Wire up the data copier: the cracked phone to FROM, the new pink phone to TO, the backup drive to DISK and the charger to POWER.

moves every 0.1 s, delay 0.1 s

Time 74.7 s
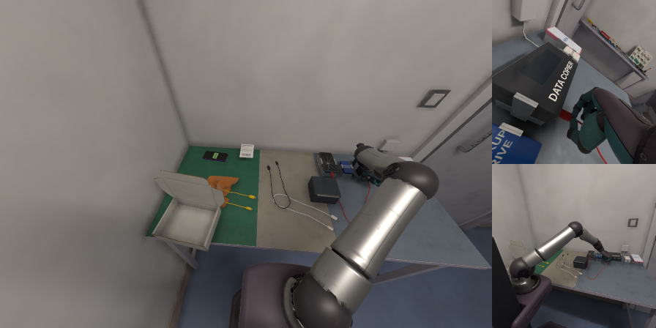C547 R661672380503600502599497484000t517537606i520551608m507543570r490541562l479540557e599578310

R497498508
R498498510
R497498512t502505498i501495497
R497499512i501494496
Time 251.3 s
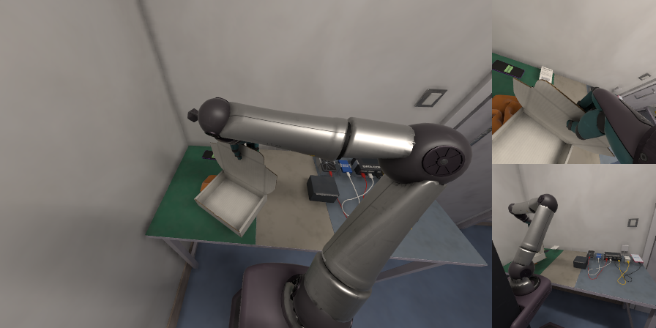C547 R500596352500600500552500585000t515538624i521552626m504551624r487549622l473549610e569543295

R573499504500516500500
R573499503500516499500t501517494i499488495
R573499501500516499500
R572499500500516500500
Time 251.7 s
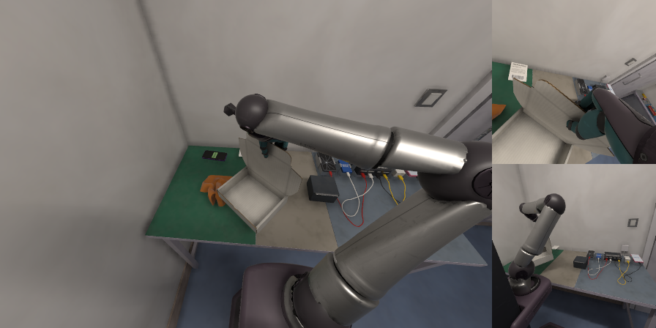C547 R523596354500600501566500575000t515538624i520551626m504551624r487549622l473549610e582545287

R572499498500516500500e524502461
R573499497500516500500e520501459
R572499494500516499500e519502460
R572500493500515500500e521508466
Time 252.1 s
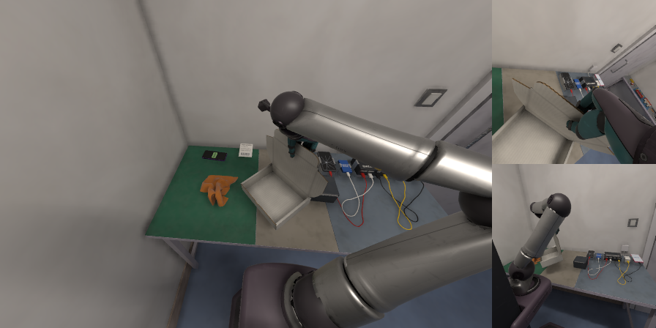C547 R546596354499600501579500562000t515538624i520551626m504551624r487549622l473549610e591547276

R572500492500515500500m500499500
R572500490500516500500
R571499488500516499500
R571499486500516499500
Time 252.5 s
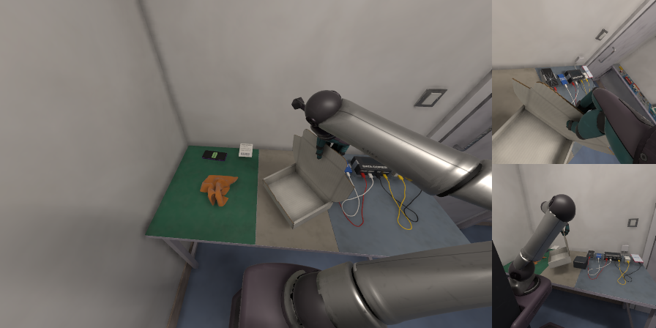C547 R569596352499600501588500547000t515538624i520551626m504551624r487549622l473549610e598550266

R570499485499516500500
R570500483500515500500
R570500482500515500500
R570500480500515499500
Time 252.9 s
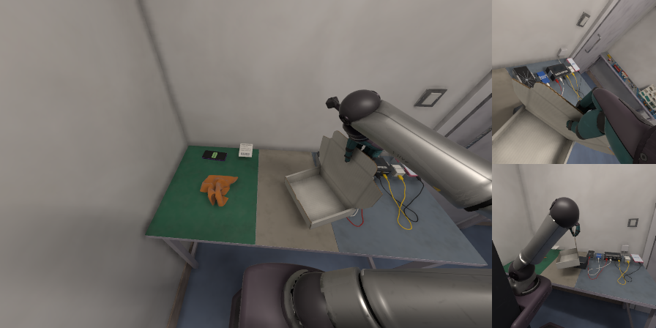C547 R592596347499600500595500531000t515538624i520551626m504551624r487549622l473549610e603553257

R569499479500516499500
R568499479500516500500
R568500478500516500500
R568500478500515500500
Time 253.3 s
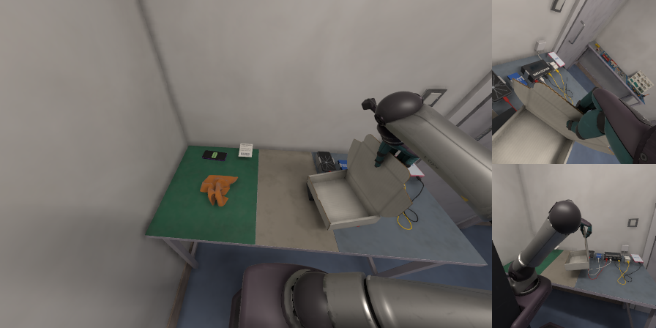C547 R614596341499600500599500515000t515538624i520551626m504551624r487549622l473549610e606556249

R569500478500515499500
R569499478500515499500
R569499478500516499500
R568500479500516500500
